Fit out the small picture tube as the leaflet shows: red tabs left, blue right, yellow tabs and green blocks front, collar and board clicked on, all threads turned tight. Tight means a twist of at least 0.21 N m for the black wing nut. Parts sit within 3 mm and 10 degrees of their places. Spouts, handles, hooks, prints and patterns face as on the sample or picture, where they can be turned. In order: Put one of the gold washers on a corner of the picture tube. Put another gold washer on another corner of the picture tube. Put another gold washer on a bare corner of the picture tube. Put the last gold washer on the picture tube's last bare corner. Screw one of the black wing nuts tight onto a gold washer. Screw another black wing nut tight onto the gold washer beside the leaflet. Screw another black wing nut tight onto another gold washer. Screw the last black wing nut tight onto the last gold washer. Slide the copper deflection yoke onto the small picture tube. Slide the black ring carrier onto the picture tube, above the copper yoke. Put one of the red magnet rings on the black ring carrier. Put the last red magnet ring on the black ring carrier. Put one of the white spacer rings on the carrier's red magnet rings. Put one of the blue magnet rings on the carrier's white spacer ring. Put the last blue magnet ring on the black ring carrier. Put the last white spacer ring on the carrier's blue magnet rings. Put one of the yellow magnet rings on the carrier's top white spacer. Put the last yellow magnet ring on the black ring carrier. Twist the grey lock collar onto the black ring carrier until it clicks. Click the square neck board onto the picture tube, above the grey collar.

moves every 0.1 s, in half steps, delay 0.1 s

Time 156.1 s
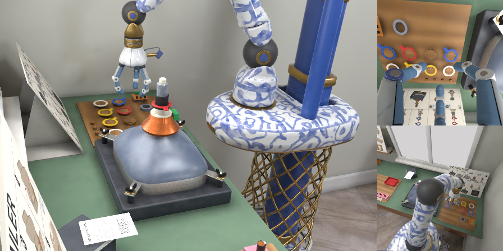C527 R463646587501600500499500400061t500461647i533520646m467519647e522532588

R469574576501462502500
R469572576501462502500
R471570569500464503500
R477558554500468503500
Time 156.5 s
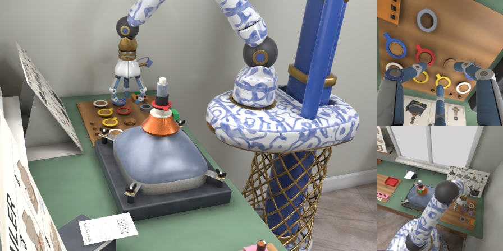C527 R457661604501600500527500404061t500461647i533520646m467519647e510542599

R485540533501474502500
R494520515501486502500
hold
R500500500
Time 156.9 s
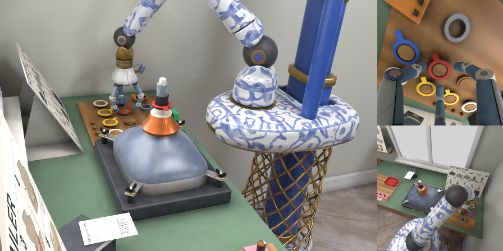C527 R454669610500600500541500409061t500461647i533520646m467519647e506546603

hold
R500502500
R500510500
R500520500t500504500i498499501m503498500
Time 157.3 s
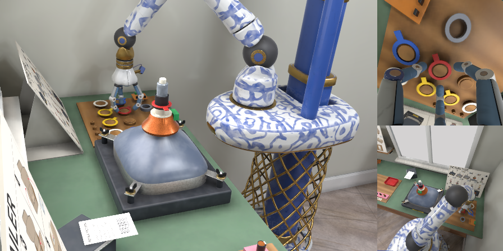C527 R454670610500600500541500409061t500461647i533520646m467519647e506546603

R499520498t500506500i496498501m505497500
R500514500
R500506500t500506500i495497500m505497500
Rt500506500i495497500m505497500
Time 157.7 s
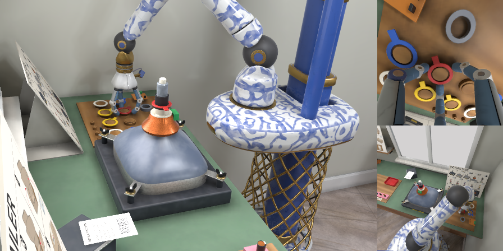C527 R454673610500600500541500409051t500467647i530518647m471516647e504548603

Rt500503500i495497500m502499500
R500498500t500503498i496497498m505498498
R500488500t500505498i493496497m507496497
R500474497i494496497
R504460489500510500500
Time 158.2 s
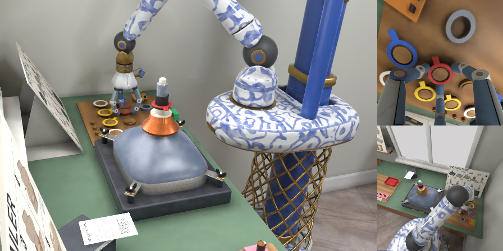C527 R454671610500600500541500409048t500469647i528517647m472516647e506546603

R509450480500520500500
R512442470500530500500
R514438463499536498500
R516436456499538498500e539464456
